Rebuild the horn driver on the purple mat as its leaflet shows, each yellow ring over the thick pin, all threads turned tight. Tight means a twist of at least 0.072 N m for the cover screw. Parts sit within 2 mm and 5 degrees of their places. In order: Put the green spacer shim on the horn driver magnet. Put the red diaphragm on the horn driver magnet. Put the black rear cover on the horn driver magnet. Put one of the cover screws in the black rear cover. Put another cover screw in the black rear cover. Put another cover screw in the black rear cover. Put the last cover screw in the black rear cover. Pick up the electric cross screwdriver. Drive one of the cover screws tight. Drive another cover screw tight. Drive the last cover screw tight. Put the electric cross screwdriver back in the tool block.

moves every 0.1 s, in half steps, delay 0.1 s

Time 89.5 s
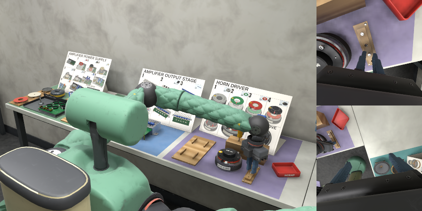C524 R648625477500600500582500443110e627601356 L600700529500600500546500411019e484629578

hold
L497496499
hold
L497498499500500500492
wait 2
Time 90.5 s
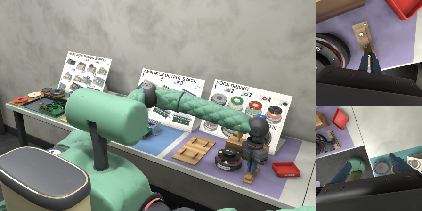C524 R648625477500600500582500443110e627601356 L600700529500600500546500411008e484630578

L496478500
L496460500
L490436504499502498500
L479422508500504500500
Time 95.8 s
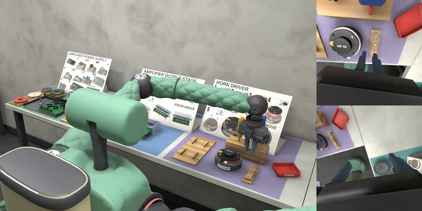C524 R648625477500600500582500443110e627601356 L601683536499600500577500437019e482620577

L521574496501476497500
L506554499501486497500e520530495
L497526502
L496508500500498500500
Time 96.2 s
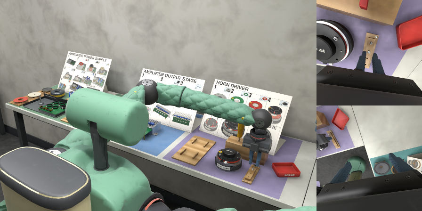C524 R648625477500600500582500443110e627601356 L604695536500600500585500447019e485625576

L497498499
hold
hold
L497504499
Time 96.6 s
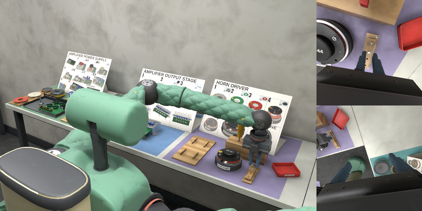C524 R648625477500600500582500443110e627601356 L605696536500600500585500447019e485625576

L497514499
L497520499
L497520499
L497512499
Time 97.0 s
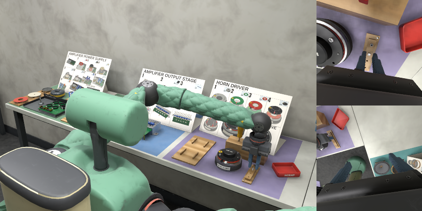C524 R648625477500600500582500443110e627601356 L604700536500600500585500447019e485627577

L497504499
hold
hold
L497496499500500500492
hold
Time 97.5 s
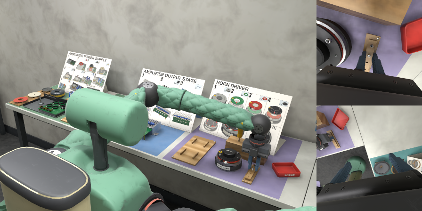C524 R648625477500600500582500443110e627601356 L604700536500600500585500447019e485628577

L497496499500500500496
hold
L497496499500500500497
hold
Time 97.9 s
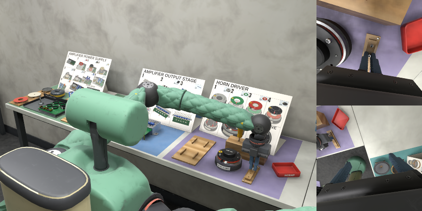C524 R648625477500600500582500443110e627601356 L604700536500600500585500447008e485628577

hold
L497482499
L497460499
L495432503502496499500
L490414506502488499500
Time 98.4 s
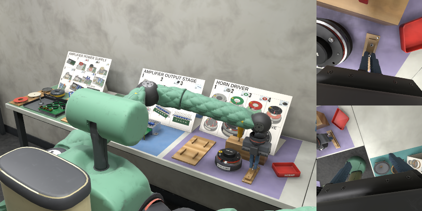C524 R648625477500600500582500443110e627601356 L604697536500600500585500447008e485626577

L473410521500480500500
L452420536498476501500e459464513
L435436554500472500500e442470524
L428458563500470500500e435480528
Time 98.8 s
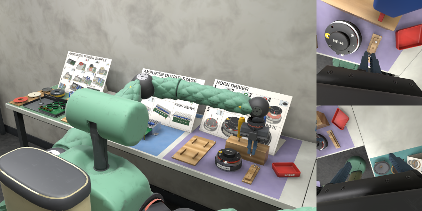C524 R648625477500600500582500443110e627601356 L599680540500600500591500458008e478617578

L426482571500468500500e433496532
L427502573500470500500e435508533
L438526566500474500500e450520529
L452546555500478500500e461526524
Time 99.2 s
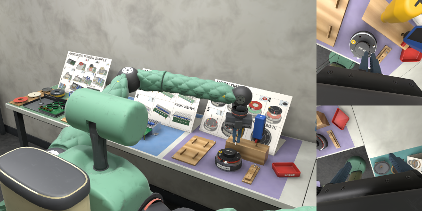C524 R648625477500600500582500443110e627601356 L585676554500600500598500478008e462613585

L470552535500484500500
L486540516
L497524502500498500500
hold
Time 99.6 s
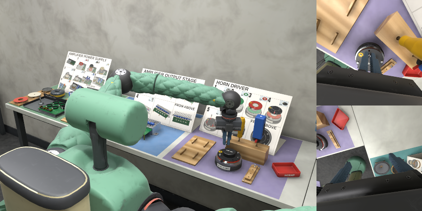C524 R648625477500600500582500443110e627601356 L579686563500600500599500490008e455618589

hold
hold
hold
L496500500
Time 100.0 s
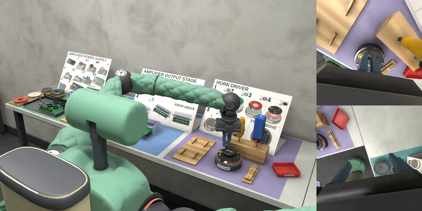C524 R648625477500600500582500443110e627601356 L579687562500600500600500490008e455618590

L496504500
L497506499
L497504499
L497504499
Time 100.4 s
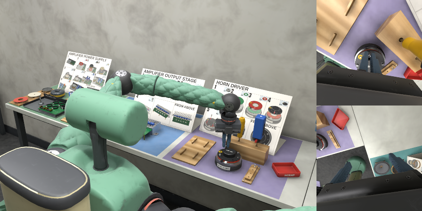C524 R648625477500600500582500443110e627601356 L579688563500600500600500490008e455619590

L497504499
L497506499
L497506499
L497508499
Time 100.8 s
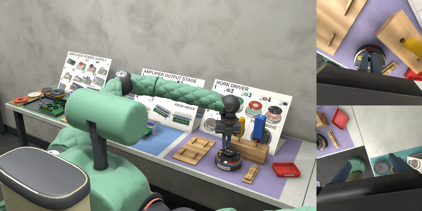C524 R648625477500600500582500443110e627601356 L579690563500600500600500490008e455619590

L497498499
hold
hold
hold
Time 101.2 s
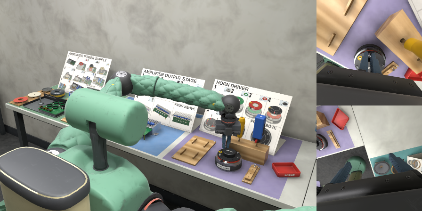C524 R648625477500600500582500443110e627601356 L579690563500600500600500490008e455620590

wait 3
L497502499
L497508499
L496512498
L497498499
hold
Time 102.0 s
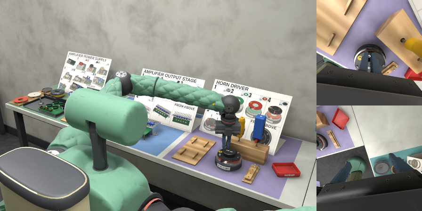C524 R648625477500600500582500443110e627601356 L578690562500600500600500490008e455620590

hold
hold
hold
hold
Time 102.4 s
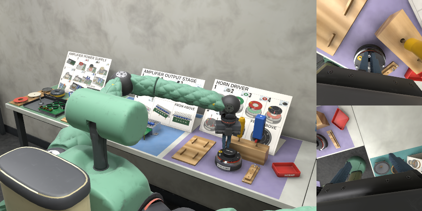C524 R648625477500600500582500443110e627601356 L579690563500600500600500490008e455620590

L497496499
L497492499
L497488499
L497484499
hold
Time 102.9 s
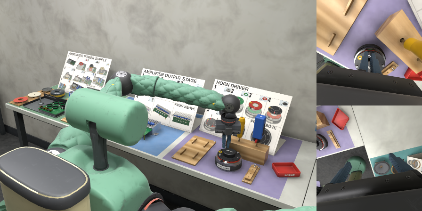C524 R648625477500600500582500443110e627601356 L579689563500600500600500490008e455619590

hold
hold
L499500498
L496502498
L496504498
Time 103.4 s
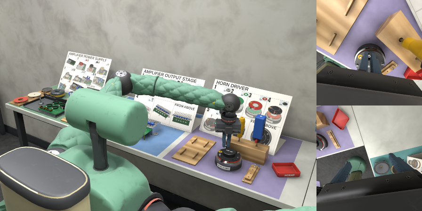C524 R648625477500600500582500443110e627601356 L579688563500600500600500490008e455619590

L497506499
L497508499
L497508499
L497496499
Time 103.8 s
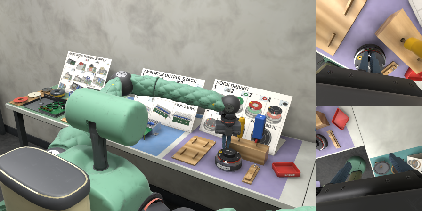C524 R648625477500600500582500443110e627601356 L579690562500600500600500490008e455620590

hold
hold
L497498499
hold
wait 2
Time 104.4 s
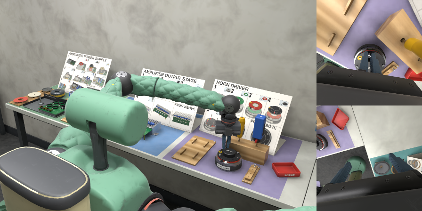C524 R648625477500600500582500443110e627601356 L579690562500600500600500490008e455620590

L497500499
L497504499
L497510499
L497512499
L497498499
hold
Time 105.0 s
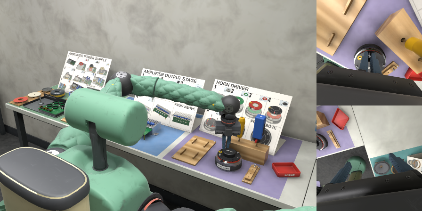C524 R648625477500600500582500443110e627601356 L579690562500600500600500490008e455620590

hold
hold
hold
hold
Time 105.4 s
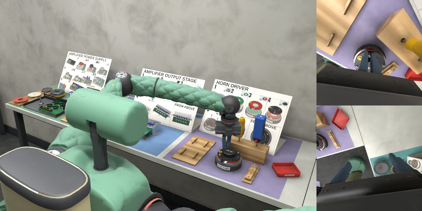C524 R648625477500600500582500443110e627601356 L579690562500600500600500490008e455620590

L497494499
L497490499
L497486499
L497486499
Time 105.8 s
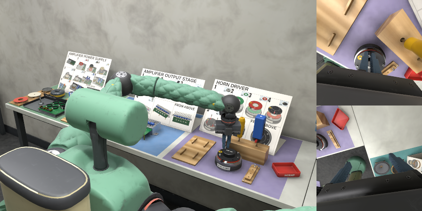C524 R648625477500600500582500443110e627601356 L579689562500600500600500490008e455620590

L497488499
L497494502
L497498502
L497502502
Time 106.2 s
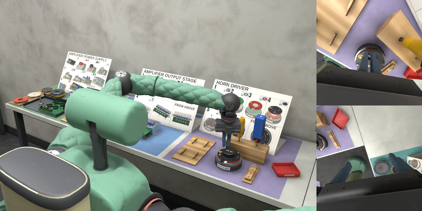C524 R648625477500600500582500443110e627601356 L578688563500600500600500490008e455619590

L497502499
L497504499
L497506499
L497508499
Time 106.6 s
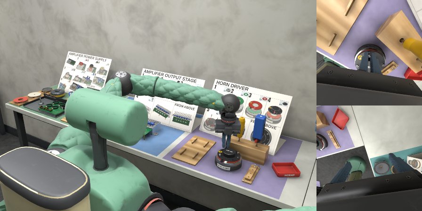C524 R648625477500600500582500443110e627601356 L578689563500600500600500490008e455620590

L497496499
hold
L497498499
hold
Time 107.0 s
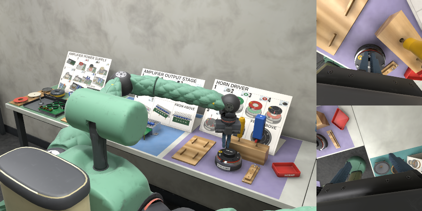C524 R648625477500600500582500443110e627601356 L578689563500600500600500490008e455620590

hold
hold
L497496499
L497492499
L497490499
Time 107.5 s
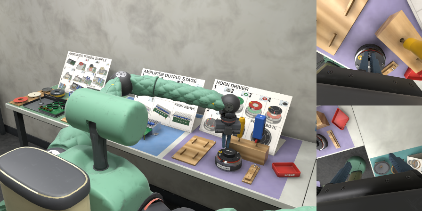C524 R648625477500600500582500443110e627601356 L578688563500600500600500490008e455620590

L496492498
L495496496
L496500498
L497502499
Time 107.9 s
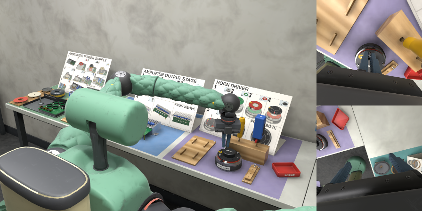C524 R648625477500600500582500443110e627601356 L578688562500600500600500490008e455620590

L497504499
L497504499
L497506499
L497510499
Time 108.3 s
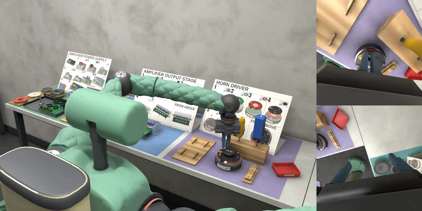C524 R648625477500600500582500443110e627601356 L578689562500600500600500490008e455620590

L497496499
hold
hold
hold
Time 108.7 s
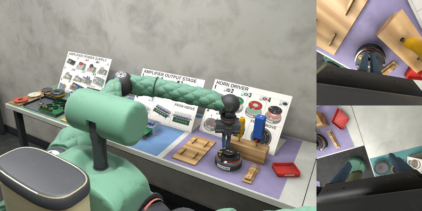C524 R648625477500600500582500443110e627601356 L578689562500600500600500490008e455620590

hold
hold
hold
L497494499
L497492499
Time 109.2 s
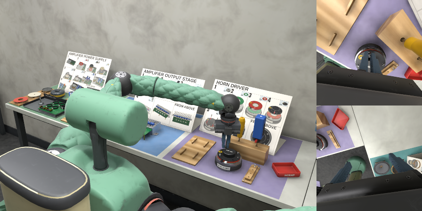C524 R648625477500600500582500443110e627601356 L578689562500600500600500490008e455620590

L500492500
L503496501
L503500501
L500502500
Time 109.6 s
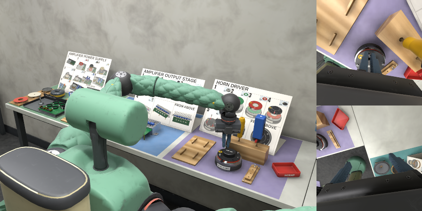C524 R648625477500600500582500443110e627601356 L579688562500600500600500490008e455620590

L497504499
L497504499
L497496499
hold
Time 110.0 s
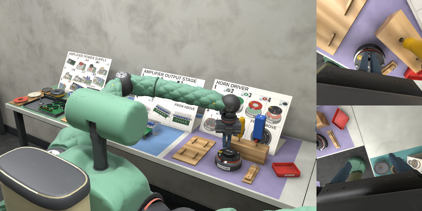C524 R648625477500600500582500443110e627601356 L579689562500600500600500490008e455621590

hold
L497498499
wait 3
L497494499
L497492499
L496492500
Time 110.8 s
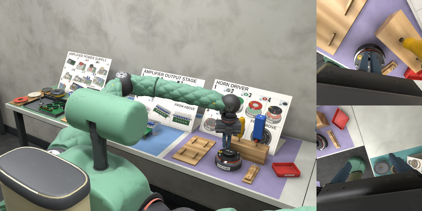C524 R648625477500600500582500443110e627601356 L579688563500600500600500490008e455620590

L492494502
L492498502
L494500501
L497504499
